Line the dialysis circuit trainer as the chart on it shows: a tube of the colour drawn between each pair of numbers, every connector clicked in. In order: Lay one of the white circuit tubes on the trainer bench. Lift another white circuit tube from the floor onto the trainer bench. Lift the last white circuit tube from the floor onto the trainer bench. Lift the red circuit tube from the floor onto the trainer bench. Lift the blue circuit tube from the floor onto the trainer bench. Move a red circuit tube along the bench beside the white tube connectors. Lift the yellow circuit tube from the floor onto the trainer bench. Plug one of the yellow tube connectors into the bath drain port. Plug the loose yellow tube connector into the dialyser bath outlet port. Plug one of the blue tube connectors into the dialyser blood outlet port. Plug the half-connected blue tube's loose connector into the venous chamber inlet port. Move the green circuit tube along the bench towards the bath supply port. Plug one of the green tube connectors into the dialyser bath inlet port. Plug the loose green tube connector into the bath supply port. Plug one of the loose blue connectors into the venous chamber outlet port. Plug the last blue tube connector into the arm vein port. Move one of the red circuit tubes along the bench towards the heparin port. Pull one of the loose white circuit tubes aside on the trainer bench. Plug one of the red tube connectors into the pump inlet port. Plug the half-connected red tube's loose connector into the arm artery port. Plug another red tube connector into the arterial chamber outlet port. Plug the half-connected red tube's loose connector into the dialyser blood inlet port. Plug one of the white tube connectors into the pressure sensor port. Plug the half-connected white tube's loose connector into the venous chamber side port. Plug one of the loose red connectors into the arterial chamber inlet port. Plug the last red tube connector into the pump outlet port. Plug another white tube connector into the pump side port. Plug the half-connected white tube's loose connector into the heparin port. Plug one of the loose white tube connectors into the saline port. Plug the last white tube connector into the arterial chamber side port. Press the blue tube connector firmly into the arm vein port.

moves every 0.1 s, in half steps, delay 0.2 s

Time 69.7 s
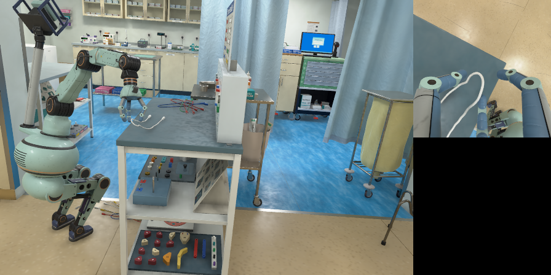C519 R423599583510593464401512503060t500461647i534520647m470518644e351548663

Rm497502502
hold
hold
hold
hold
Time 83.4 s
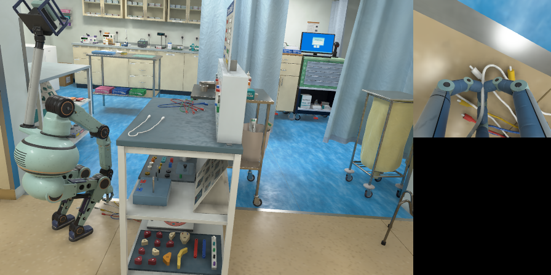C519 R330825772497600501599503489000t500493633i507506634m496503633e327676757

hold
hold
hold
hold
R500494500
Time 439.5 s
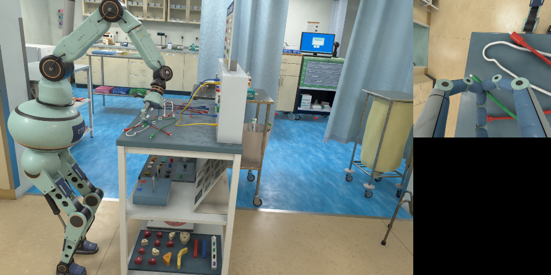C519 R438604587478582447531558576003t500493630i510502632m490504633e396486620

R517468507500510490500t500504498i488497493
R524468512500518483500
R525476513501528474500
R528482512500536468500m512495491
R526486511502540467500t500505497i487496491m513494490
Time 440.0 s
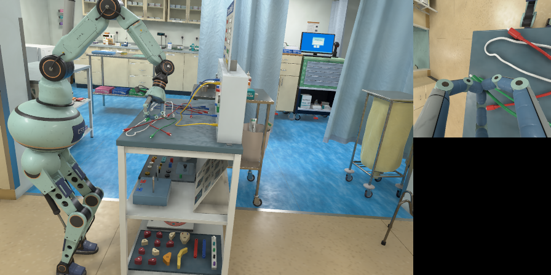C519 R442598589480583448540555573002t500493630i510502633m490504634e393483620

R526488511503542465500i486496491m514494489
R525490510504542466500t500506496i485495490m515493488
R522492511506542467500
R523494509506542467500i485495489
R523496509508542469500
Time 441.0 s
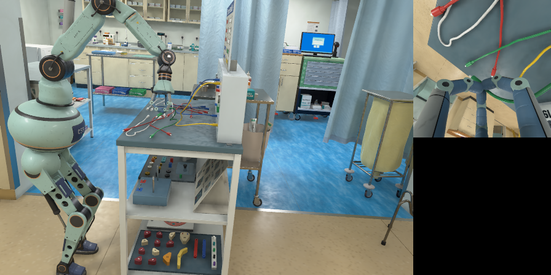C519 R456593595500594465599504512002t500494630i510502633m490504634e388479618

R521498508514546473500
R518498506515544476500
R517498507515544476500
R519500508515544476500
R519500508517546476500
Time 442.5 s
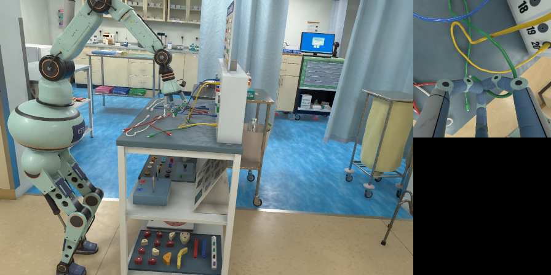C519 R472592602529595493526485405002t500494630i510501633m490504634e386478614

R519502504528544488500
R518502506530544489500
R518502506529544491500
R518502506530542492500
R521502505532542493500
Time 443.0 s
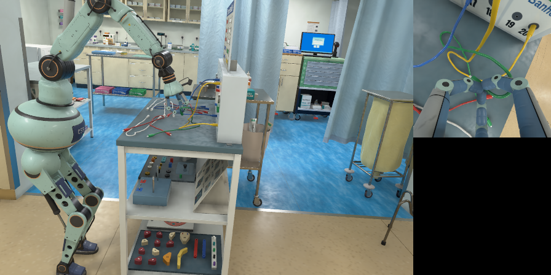C519 R477593604538592503483511402002t500494630i510501633m490504634e388479612

R521502505532542493500
R519502504533542494500
R519504504535542495500
R521504505534540497500
R523504506534540497500
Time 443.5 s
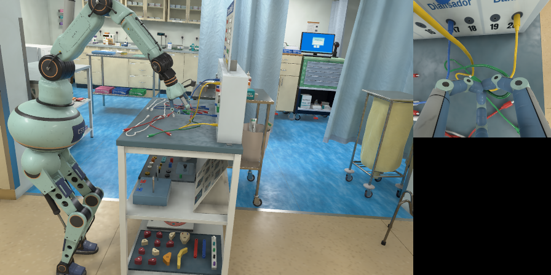C519 R483593606546588513448539424002t500494630i510501633m490504634e390481610

R524504505536540498500
R524504505537538499500
R524502505539538501500
R525504503539538501500
R527506504539536503500
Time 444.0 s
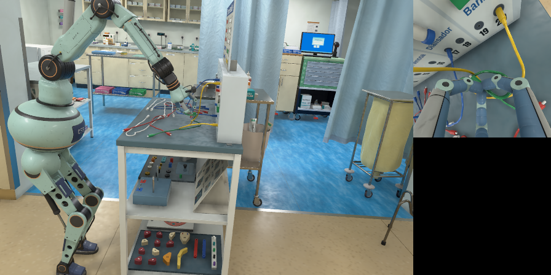C519 R489594607553582522429557459002t500494630i510501633m490504634e393484608

R529506504539536503500
R529508504539534503500
R529508504538532505500
R529508504535530505500
R532508503531524505500
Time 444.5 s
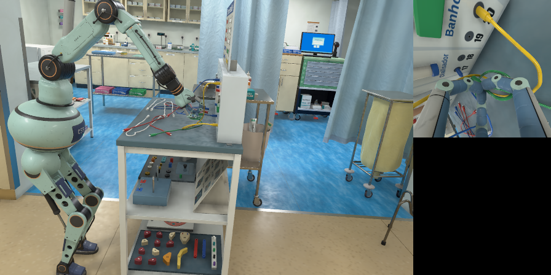C519 R497596609560573532421559513002t500494630i510501633m490504634e399490605

R533510502522516503500
R536510501513510502500
R532508500
R522506501
R510504500t500505497i486496491m514494490
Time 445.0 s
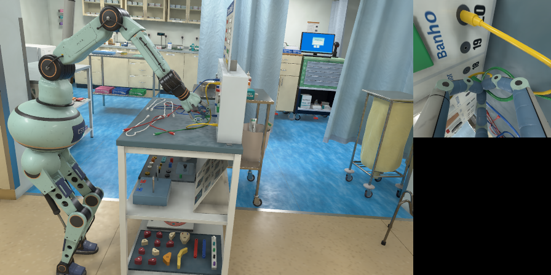C519 R505598609563569537422551537002t500494630i510501633m490504634e403496603

Rt500503498i488498492m512495491
hold
Rt500504498i488498493
hold
hold
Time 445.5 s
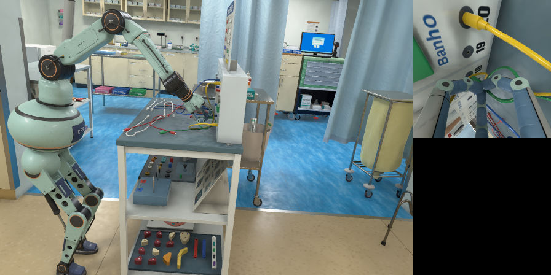C519 R508599609563569537423551538002t500494630i510501633m490504634e405498603

hold
Ri488497492
hold
hold
hold
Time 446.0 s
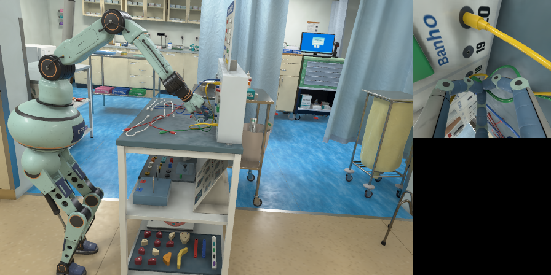C519 R508599609563569537423551538002t500494631i510502633m490504634e405498603

hold
hold
R492500501
R483498500
R470498498500502500500
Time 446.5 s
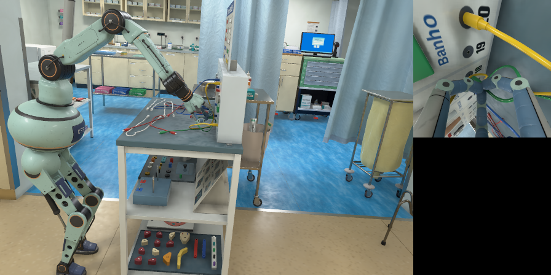C519 R508599609563569537423551538002t500494631i510502633m490504634e404498603

R459498495500504500500
R453496491500512500500
R449496489502520501500
R453496486502526501500
R457498482500528500500i487497492m513494491
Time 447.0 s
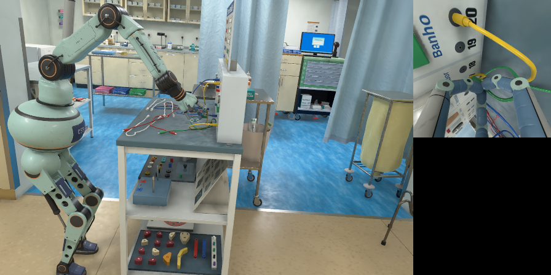C519 R498598608565568532425551543002t500494631i510502633m491504634e399490604

R459498478500526500500t500505497i486496491m514493490
R465498477499522502500i487497492m513494491
R472498478499518502500t500504497m512494491
R475496480500514500500
R482498484500508500500
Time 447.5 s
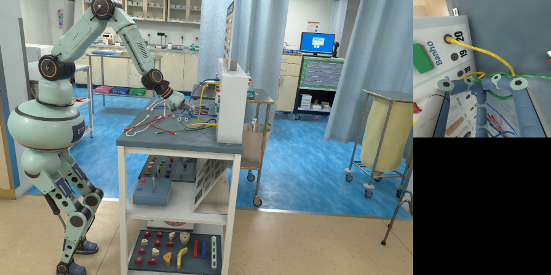C519 R487597602571568517437551559002t500494631i510502633m491504634e392484606

R488498486
hold
hold
hold
hold
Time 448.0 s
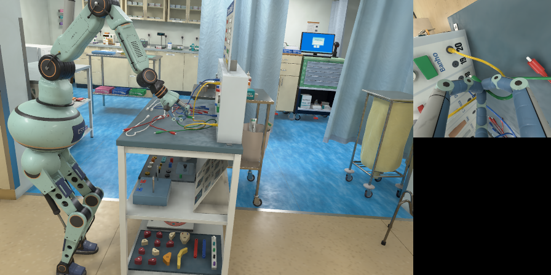C519 R484596598572568513440551562002t500494631i510502633m490504634e391482605

hold
hold
R507500500
R517498500500496500500
R529498501500490500500
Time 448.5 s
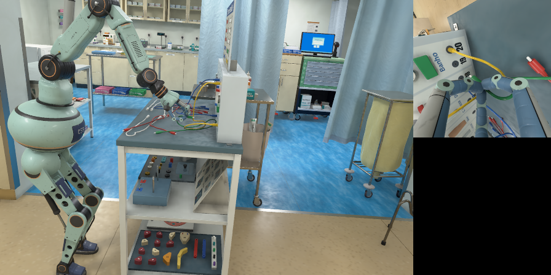C519 R484596599572568513440551562002t500494631i510502633m490504634e391483605

R538498502500484500500
R545498505500480500500
R550498506500476500500
R553500508500472500500
R551502511500472500500
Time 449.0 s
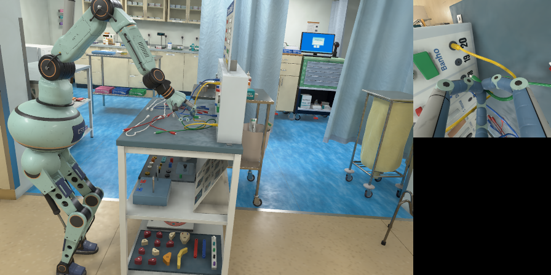C519 R493596600569568523433551554002t500494631i510502633m490504634e396488603

R547506516500478500500t500505497m513494490
R543506523500482500500
R533506526
R525508527
R513508524
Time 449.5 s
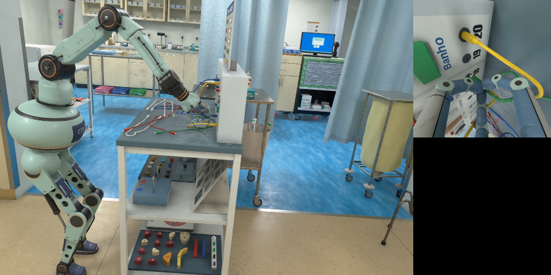C519 R506597605563569536422550538002t500494631i510502633m490504634e404497601

R506504516
R503500510
hold
R500500500
hold
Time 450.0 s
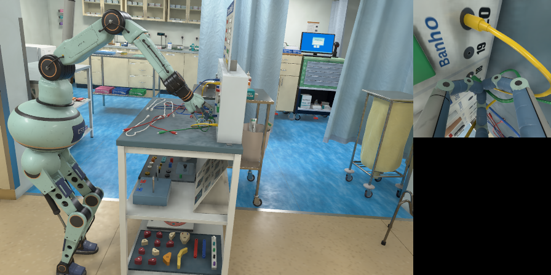C519 R508598609563569537423550538002t500494631i510502633m490504634e405499603

hold
R500502503
R501502506
R502504511500502500500
R502506514500504500500
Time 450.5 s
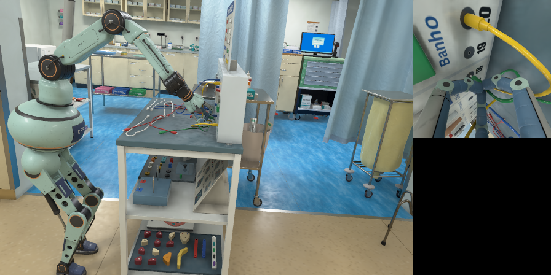C519 R508599610563569537423550538002t500494631i510502633m490504634e405499603

R502506514500506500500
R504506512500508500500
R507504510500508500500
R510502507
R512502504500502500500
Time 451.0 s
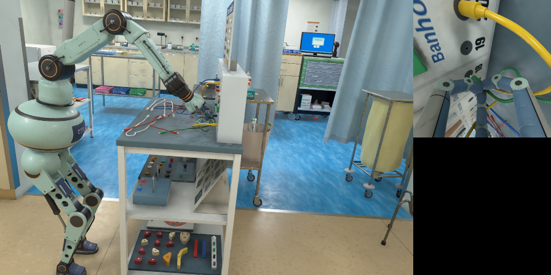C519 R509600613565569533425550542002t500494631i510502633m491504634e406499606

R512502501
R510500500
R507500500i486496491m514493490
Rt500506496i485495489m515492488
Ri484494488m516492487
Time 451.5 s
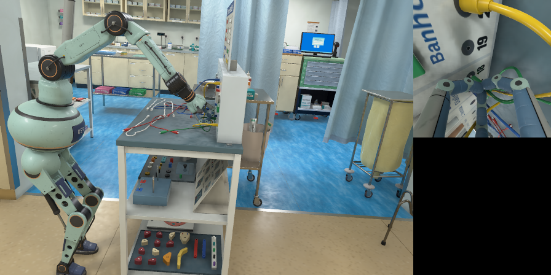C519 R511600614565569533425550543002t500494631i510502633m491505634e406500606

hold
Rt500506495
hold
hold
R501500498
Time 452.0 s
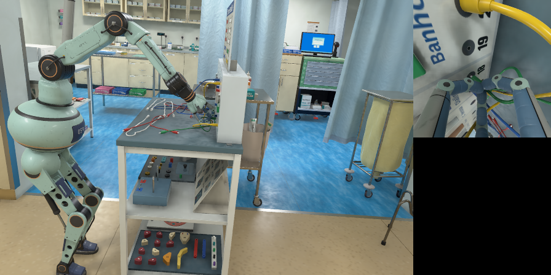C519 R511600614565569533425550543002t500495631i510502633m491505635e406500606

R497500498
R489498495
R484496491
R485492487
R489492485
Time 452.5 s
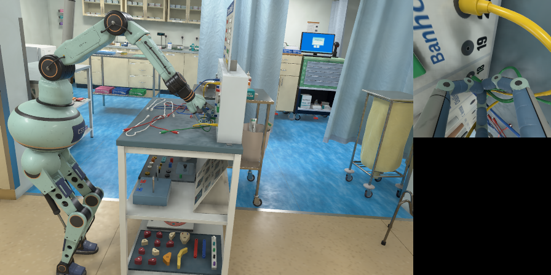C519 R510600613565569533425550543001t500495631i510502633m491504635e405498606

R493494485t500504498i487497492m513494491
R495496489
hold
Rt500504497m513494490
hold
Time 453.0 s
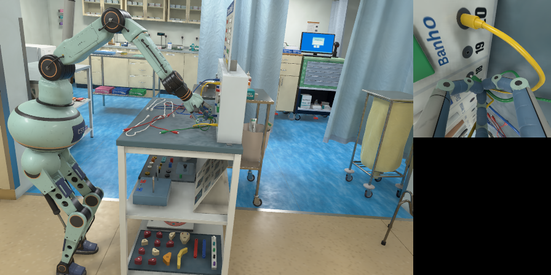C519 R508598609565569533425550543001t500494631i510502634m491504635e404497604

hold
R500500503
R503502507
R503504510500502500500
R505506511
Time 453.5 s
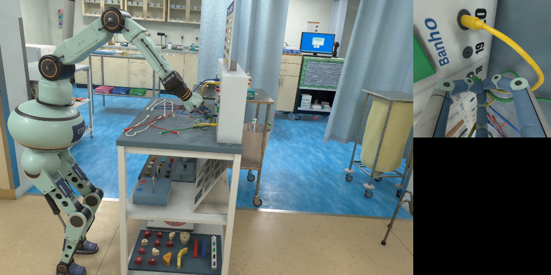C519 R508598610565569533425550543001t500494631i510502634m491504635e404497605

R505506513498502499500
R505506513
R507506510500502500500
R513504506501502498500
R515502503
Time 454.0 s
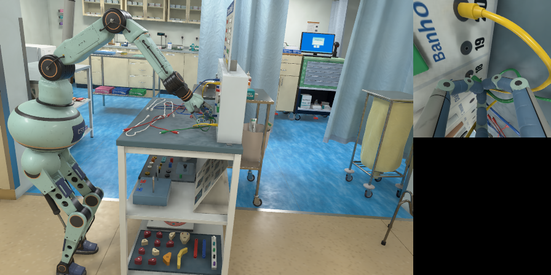C519 R509600613566569531426551544001t500494631i510502634m491504635e405498606

R513500502
R509498501
R507500500t500505496i485496490m514493489
R507500500t500506496i484495489m515492488
Rt500507495i483494488m516491486
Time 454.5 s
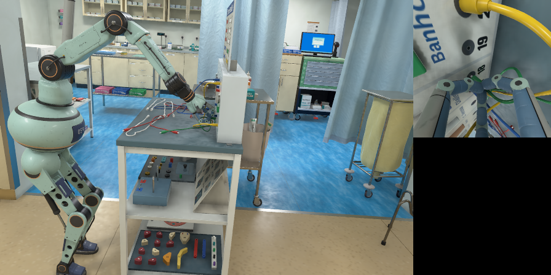C519 R511600614566568531427551545002t500495631i510502634m491505635e406499607

hold
hold
R510502500500504497500
R513502502499506494500
R516502502
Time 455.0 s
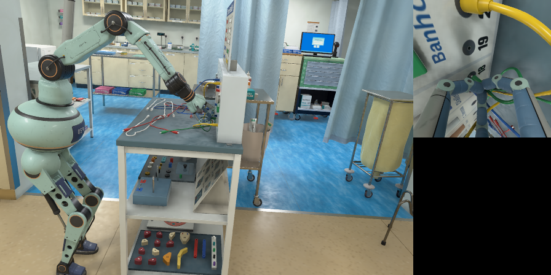C519 R512600614567568531427551545001t500495631i510502634m491505635e406499607

R519502501
R522502501m516490487
R519502501
R514502500
hold
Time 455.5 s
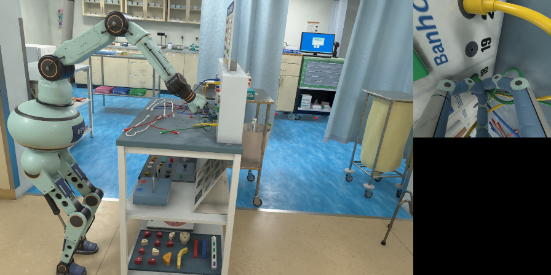C519 R514600614569567529429553546001t500496630i511502634m491506634e407501607

R509502501
R502502501
R499502502
R497502500
hold
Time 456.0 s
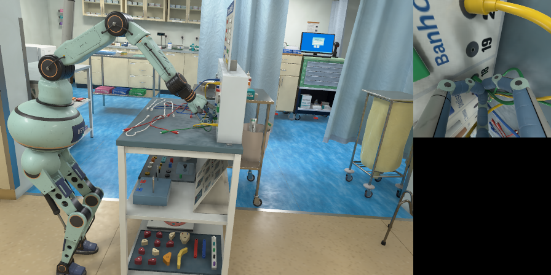C519 R514600614569566529429553546001t500496630i511502634m491506634e407500607

Rt500503498i486497491m512492491
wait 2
Rt500503498i489497492m511494491
R502502501t500496500i495501495m504498495
Rt500489502i503505498m496503497
R500500500t500487503i506507499m493505499
R496498499t500490502i507508500m492506499
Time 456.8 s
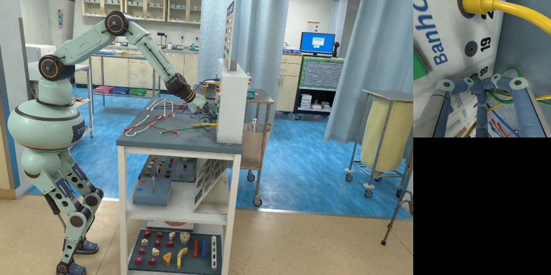C519 R513600614569566529429553546003t500493631i511501633m491504634e407500607

R493498500i504506500m493505500
R488498499i501503500m495503500
R484494498
R481488496
R475482494
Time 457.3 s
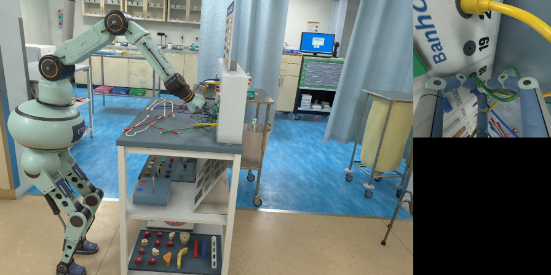C519 R511600613569566529429553546022t500481633i516509632m483510632e405498607

R467474491497498500500
R460468491491494499500m500499501
R464474492478480497500m501499501
R476484495465466495500m502499500
R483490496459460493500m502499500
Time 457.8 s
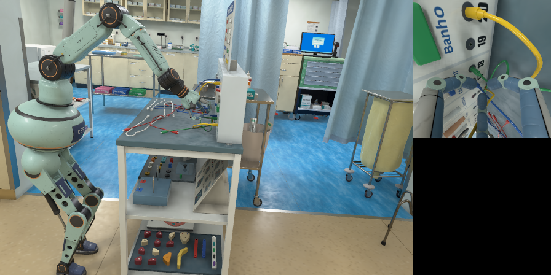C519 R503593611569567528428556541023t500481633i516509632m482511633e399490607

R487490498459460493500
R487492498459458493500
R487492498460458494500
R488492496460458494500
R488494499460458494500
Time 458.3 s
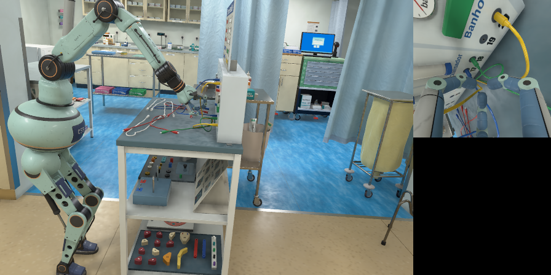C519 R499591611564572527426567495022t500481633i516509632m484510633e396487608

R490494500460456494500
R488494499462454495500
R490494497465456495500
R490496497465456495500
R488496499465452495500
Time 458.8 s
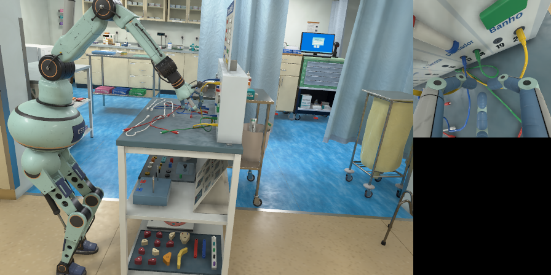C519 R495589610557578524447558439022t500481633i516509632m484509633e393484609

R488496499465452495500
R490496497465454495500
R491498499466454496500
R490498500468452497500
R490498500467450498500
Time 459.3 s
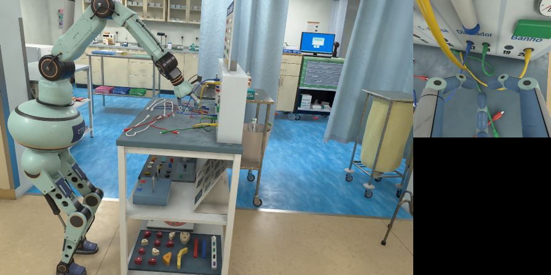C519 R492588609552583522484534407022t500481633i516509632m484509633e392483609

R490498500468450497500
R491500499471452496500
R491500499470452498500
R490502500470450498500
R490502500471448499500
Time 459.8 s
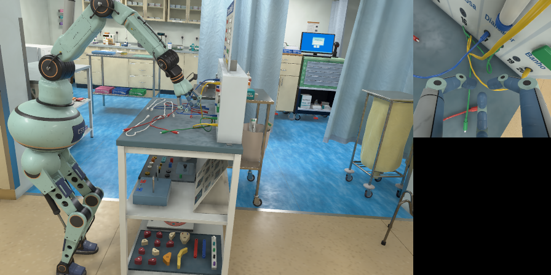C519 R489588609545587519530505405022t500481633i516509632m484509633e391482610

R490502500474448499500
R490502500474448499500
R491502499474448499500
R491504499476448500500
R491504499476448500500
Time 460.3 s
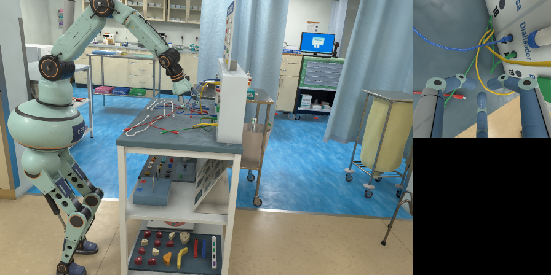C519 R486588609538591516571482432022t500481633i516509632m484509633e391482611

R493504500476448500500
R492506501476446500500
R492506501477446501500
R492506501479446502500
R493506500479446502500
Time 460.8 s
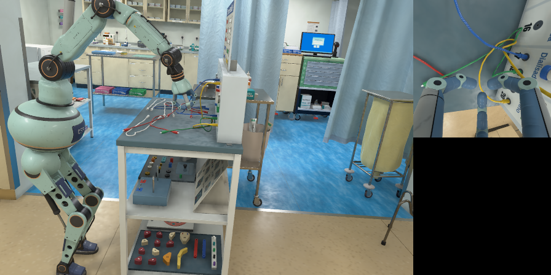C519 R484590609532594513594471480022t500481633i516509632m484509633e392483611

R493506500482444502500
R493508500482444502500
R493508500482444502500
R494508501483444503500
R494510501483446503500
